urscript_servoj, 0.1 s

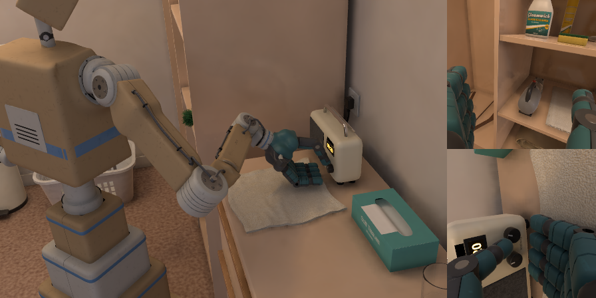R joints -13 52 119 -4 -80 -103, 428 -618 860, 47 -68 -56, -32 45 -83, 25, tips 0 -27 180, 43 23 183, 14 23 183, -14 23 183, -43 23 183. L joints -7 21 82 130 -31 -17, 552 296 749, 91 -41 -7, -40 -91 13, 156, tips 0 97 180, 43 -93 183, 14 -93 183, -14 -93 183, -43 -93 183. Torso joints 475. Camera -772 -1176 1665, 70 53 -48, 57 -82 -8
servoj([-0.2232, 0.9129, 2.0832, -0.0619, -1.3906, -1.7961]) # right
rq_move(215) # right
set_thumb([0.000, -0.027, 0.180]) # right
set_index([0.043, 0.023, 0.183]) # right
set_middle([0.014, 0.023, 0.183]) # right
set_ring([-0.014, 0.023, 0.183]) # right
set_little([-0.043, 0.023, 0.183]) # right
servoj([-0.1181, 0.3622, 1.4280, 2.2734, -0.5465, -0.2926]) # left
rq_move(0) # left
set_thumb([0.000, 0.097, 0.180]) # left
set_index([0.043, -0.093, 0.183]) # left
set_middle([0.014, -0.093, 0.183]) # left
set_ring([-0.014, -0.093, 0.183]) # left
set_little([-0.043, -0.093, 0.183]) # left
set_torso([0.475])

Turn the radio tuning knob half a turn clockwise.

servoj([-0.2379, 0.9426, 2.0854, -0.0390, -1.3860, -1.7715]) # right
rq_move(216) # right
servoj([-0.1177, 0.3616, 1.4288, 2.2720, -0.5462, -0.2916]) # left
